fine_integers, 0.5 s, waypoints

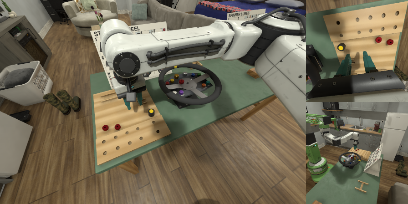R 772 139 112, 0 -1 -100, -5 100 -1, 37. Base. Camera 512 166 432, 58 -24 -78, -39 -92 0
77189,13919,11194,829,-31387,126,3687,0,0,0

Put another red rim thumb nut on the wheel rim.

75332,23502,5574,40,-31420,46,3687,10,5,1
